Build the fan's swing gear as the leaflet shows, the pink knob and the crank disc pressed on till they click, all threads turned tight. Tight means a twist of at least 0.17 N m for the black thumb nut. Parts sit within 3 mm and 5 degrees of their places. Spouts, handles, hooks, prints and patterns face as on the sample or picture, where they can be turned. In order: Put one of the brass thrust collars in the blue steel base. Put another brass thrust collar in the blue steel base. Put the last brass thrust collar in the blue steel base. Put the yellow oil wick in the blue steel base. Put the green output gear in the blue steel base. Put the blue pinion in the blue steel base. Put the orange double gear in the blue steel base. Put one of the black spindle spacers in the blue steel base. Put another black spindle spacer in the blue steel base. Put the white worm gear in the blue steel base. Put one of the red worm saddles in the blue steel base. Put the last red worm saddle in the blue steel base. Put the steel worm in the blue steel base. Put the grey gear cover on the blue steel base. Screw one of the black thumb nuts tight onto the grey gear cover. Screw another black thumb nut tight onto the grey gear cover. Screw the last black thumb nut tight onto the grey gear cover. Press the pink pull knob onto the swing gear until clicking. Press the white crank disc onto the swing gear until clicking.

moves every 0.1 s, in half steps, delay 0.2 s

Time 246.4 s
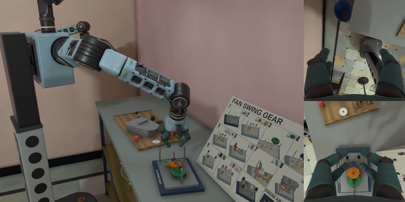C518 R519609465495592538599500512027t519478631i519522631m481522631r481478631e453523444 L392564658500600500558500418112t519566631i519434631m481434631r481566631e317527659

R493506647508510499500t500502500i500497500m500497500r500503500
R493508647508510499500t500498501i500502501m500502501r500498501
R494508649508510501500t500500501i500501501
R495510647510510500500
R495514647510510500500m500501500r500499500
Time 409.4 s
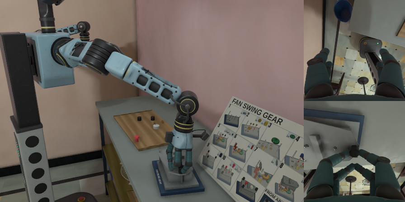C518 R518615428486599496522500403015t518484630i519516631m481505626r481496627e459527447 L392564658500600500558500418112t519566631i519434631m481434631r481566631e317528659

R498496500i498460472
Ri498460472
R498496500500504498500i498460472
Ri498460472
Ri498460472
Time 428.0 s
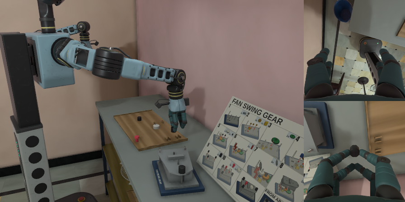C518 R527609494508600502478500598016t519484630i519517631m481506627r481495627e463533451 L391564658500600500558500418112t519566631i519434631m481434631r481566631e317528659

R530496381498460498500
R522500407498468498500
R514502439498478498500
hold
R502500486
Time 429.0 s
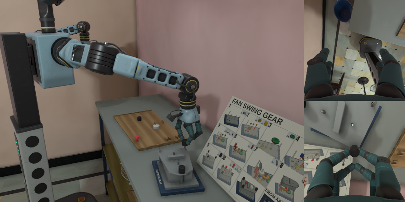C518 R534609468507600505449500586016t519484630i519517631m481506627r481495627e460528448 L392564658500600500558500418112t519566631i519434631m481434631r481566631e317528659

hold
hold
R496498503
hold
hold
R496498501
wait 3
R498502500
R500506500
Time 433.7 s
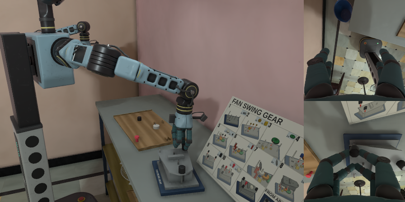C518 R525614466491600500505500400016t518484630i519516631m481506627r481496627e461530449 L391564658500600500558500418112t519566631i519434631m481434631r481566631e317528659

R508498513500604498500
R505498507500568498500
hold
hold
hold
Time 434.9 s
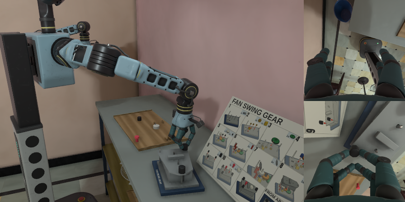C518 R527614469494600506425500434017t518483631i519517631m481507627r481495627e461530449 L391564658500600500558500418112t519566631i519434631m481434631r481566631e317528659

R490500488500408500500t500493500i500505500m500511503r500488503
R489498484500382500500t500497500i500502500m500510503r500488503
R493498481500366500500m500508502r500491502
R497498480500356500500t500501500m500505501
R500498480500352500500r500497501
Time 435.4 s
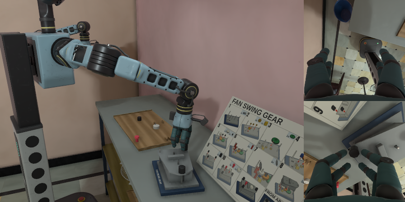C518 R526614467492600503461500408031t518476631i519523631m481518630r481483629e461530449 L392564658500600500558500418112t519566631i519434631m481434631r481566631e317528659

R504498479500350500500r500498501
R507498481500350500500
R511498484500350500500
R514498487500350500500
R517498491500350500500
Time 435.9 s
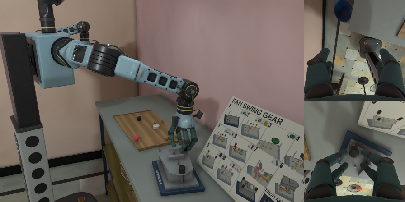C518 R526614463494600495565500424030t518477631i519523631m481522631r481477631e461530449 L392564658500600500558500418112t519566631i519434631m481434631r481566631e317528659

R519498495500350500500
R520498499498350500500
R521498502500350498500
R517498507500350500500
R516496511500350500500
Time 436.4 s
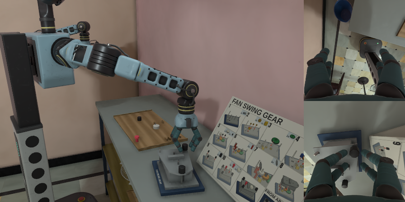C518 R531614461501600492599500517030t518477631i519523631m481522631r481477631e461530449 L392564658500600500558500418112t519566631i519434631m481434631r481566631e317528659

R513496516500352500500
R509498519500352498500
R505498519500350498500
R501498520500350498500
R496498521500350500500
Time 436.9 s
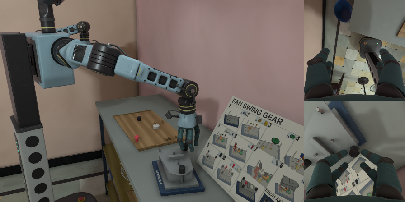C518 R534614464508600497536500593030t518477631i519523631m481522631r481477631e461529449 L392564658500600500558500418112t519566631i519434631m481434631r481566631e317528659

R493498519500356500500
R491498518500374500500
R490498514500400500500
R493498507500436498500
R494498503500466500500
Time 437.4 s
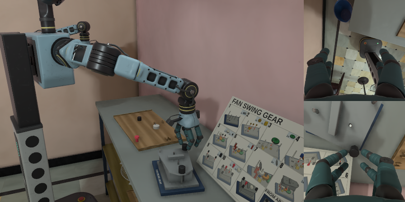C518 R533614468507600505444500583030t518477631i519523631m481522631r481477631e461529449 L392564658500600500558500418112t519566631i519434631m481434631r481566631e317528659

R496498501
R498498500500496500500
R498498500
hold
Rt500510500i500495500m500496500r500505500
hold
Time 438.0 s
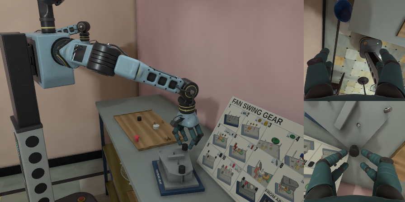C518 R533613469506600506428500569030t518477631i519523631m481522631r481477631e461529449 L392564658500600500558500418112t519566631i519434631m481434631r481566631e317528659

Rt500505500i500495500m500496500r500505500
Rt500499500i500495500m500496500r500505500
R498498500500508500500i500499500m500496501r500505500
R500498498500522500500m500496501
R503500493500546500500t500506498i500492498m500495498r500506498
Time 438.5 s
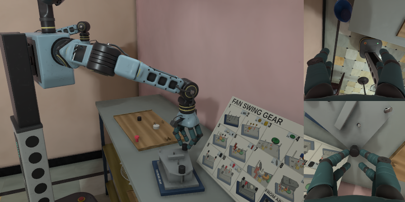C518 R533613469506600506428500569020t518482631i519518631m481517631r481483631e461529449 L392564658500600500558500418112t519566631i519434631m481434631r481566631e317528659

R504500489500576500500t500515494i500479491m500483491r500518491
R505500485500606500500t500522490i500468483m500473484r500528484
R503498481500628498500t500523489i500466480m500475484r500525484
R500498480500640498500m500479487r500521487
R496496478500646498500r500520487
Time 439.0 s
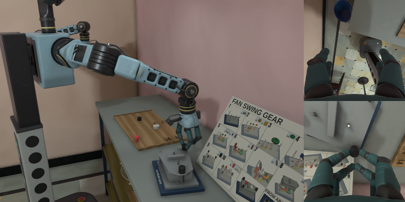C518 R534614468508600504456500590017t518484630i519517631m481506627r481495627e461529449 L392564658500600500558500418112t519566631i519434631m481434631r481566631e317528659

R492496479500650500500
R489498482500650500500
R485498482500650500500
R481498487500650500500
R478496490500650500500
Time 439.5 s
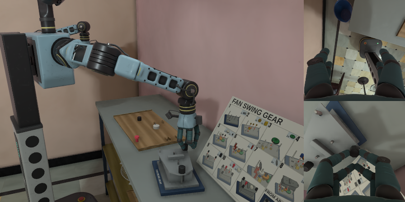C518 R533614463507600495560500580016t518484630i519516631m481506627r481496627e461529449 L392564658500600500558500418112t519566631i519434631m481434631r481566631e317528659

R477496494500650500500
R475496498500650500500
R476498504500650500500
R477498508500650500500
R480498512500650500500
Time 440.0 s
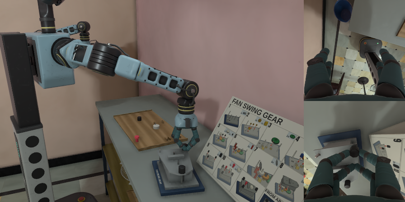C518 R529614461499600492599500490016t518484630i519516631m481506627r481496627e461529449 L392564658500600500558500418112t519566631i519434631m481434631r481566631e317528659

R482496515500650500500
R485496519500650500500
R489496520500650500500
R494498521500650500500
R498498523500650500500
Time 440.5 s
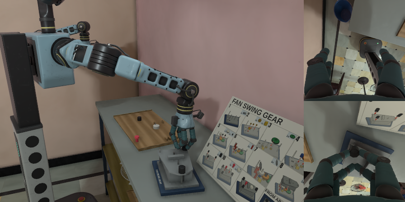C518 R526614463493600496551500414016t518484630i519516631m481506627r481496627e461530449 L392564658500600500558500418112t519566631i519434631m481434631r481566631e317528659

R502496522500650500500
R505496519500636500500
R507496515500616500500
R504496511500582498500
R501496506500548498500
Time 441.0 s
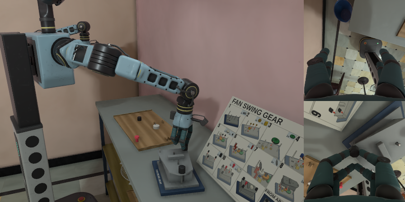C518 R526614468492600505447500415016t518484630i519516631m481506627r481496627e461530449 L392564658500600500558500418112t519566631i519434631m481434631r481566631e317528659

hold
Rt501520492i499469483m500482490r500517490
R498496500500502500500t501514496i499477490m500490496r500509496
Rt500510497i499483493m500496498r500504498
Ri499483493r500504498
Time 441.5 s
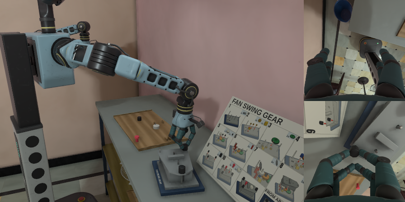C518 R527614469494600506425500434016t518484630i519516631m481506627r481496627e461529449 L392564658500600500558500418112t519566631i519434631m481434631r481566631e317528659

R498498500t500508497i499487495m500496498r500503498
Rt500503499i500495498m500498499r500502499
R496498501500498500500t500499500i500501500m500501500r500499500
R496498499500486500500t500497500i500503500m500503500r500497500
R493498497500468500500t500495500i500504500m500505500r500495500
R492498491500436500500t500493500i500506500m500510502r500488502
R490498488500408500500t500496500i500503500m500511503r500488503
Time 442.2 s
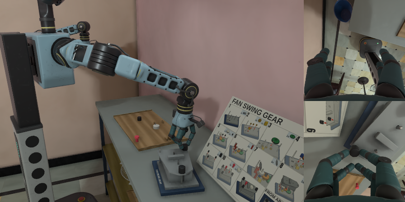C518 R527614469494600506427500431022t519481631i519520631m481509627r481493627e461529449 L392564658500600500558500418112t519566631i519434631m481434631r481566631e317528659

R491498483500382500500t500499500m500509503r500489503
R493500481500366500500m500506502
R496500478500356500500m500504501r500496501
R500500478500352500500
R504498479500350500500
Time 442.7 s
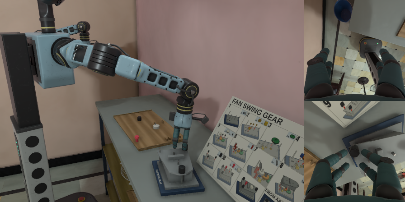C518 R525614466491600501489500401030t519477631i519523631m481521631r481479631e461529449 L392564658500600500558500418112t519566631i519434631m481434631r481566631e317528659

R507498481500350500500r500499500
R511498484500350500500
R514498487500350500500
R519498491500350500500
R519498495500350500500
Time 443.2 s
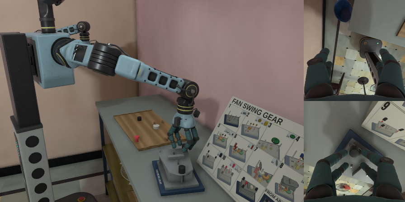C518 R527614462495600493579500439030t519477631i519523631m481522631r481477631e461529449 L392564658500600500558500418112t519566631i519434631m481434631r481566631e317528659

R520498499500350500500
R519498505500350498500
R518498509500350498500
R516498511500350498500
R513498516500350500500
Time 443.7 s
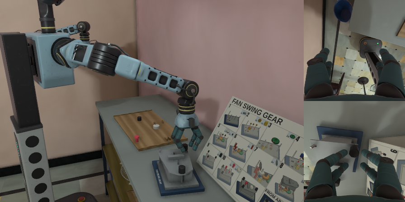C518 R531614462502600492596500527030t519477631i519523631m481522631r481477631e461529449 L392564658500600500558500418112t519566631i519434631m481434631r481566631e317528659

R509498519500352500500
R506498521500350500500
R501498520500350500500
R496498521500350498500
R493498519500356498500
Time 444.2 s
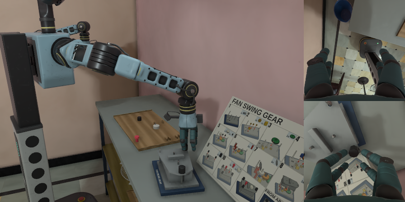C518 R534614465508600499516500599030t519477631i519523631m481523631r481477631e461529449 L392564658500600500558500418112t519566631i519434631m481434631r481566631e317528659

R491498516500374498500
R490500512500400500500
R491500508500436500500
R495500505500466500500
hold
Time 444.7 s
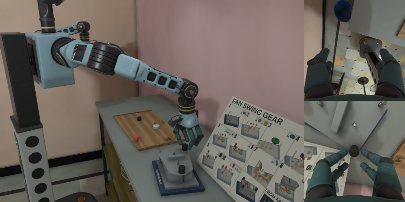C518 R533614469507600506435500576030t519477631i519523631m481522631r481477631e461529449 L392564658500600500558500418112t519566631i519434631m481434631r481566631e317528659

hold
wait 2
Rt500505500i500495500m500496500r500504500
hold
Rt500505500i500495500m500496500r500504500
R498498498500502500500t500505500i500495500m500496500r500504500
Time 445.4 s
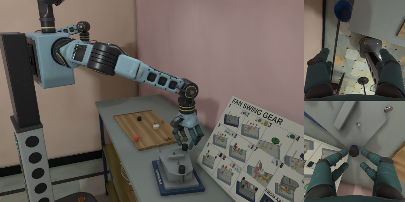C518 R533614469506600506428500569028t519478631i519523631m481522631r481478631e461529449 L392564658500600500558500418112t519566631i519434631m481434631r481566631e317528659

R500498498500514500500t500501500i500495500m500496500r500504500
R501498496500532500500i500499500m500496501r500504501
R503498491500564500500t500506498i500493497m500495498r500505498
R504498487500592500500t500515494i500480491m500483492r500517492
R505498483500618500500t500522489i500469483m500473484r500527484
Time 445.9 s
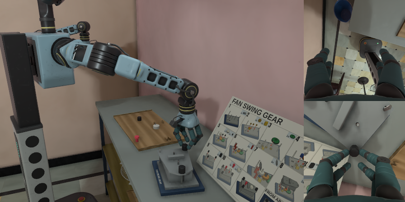C518 R533614469506600506430500571020t518482632i519518632m481516631r481483631e461529449 L392564658500600500558500418112t519566631i519434631m481434631r481566631e317528659

R502498479500634500500t500524488i500466480m500474484r500526484
R498496478500644500500m500480488r500520488
R492496479500650500500i500466480
R488496480500650500500
R485496482498650500500
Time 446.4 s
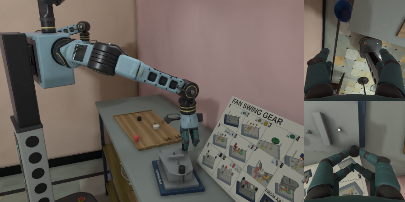C518 R534614466508600500502500600016t518484630i519517631m481505626r481495626e461529449 L392564658500600500558500418112t519566631i519434631m481434631r481566631e317528659

R481496485498650500500
R480496489498650500500
R477496494500650498500
R475496498500650498500
R476496502500650500500
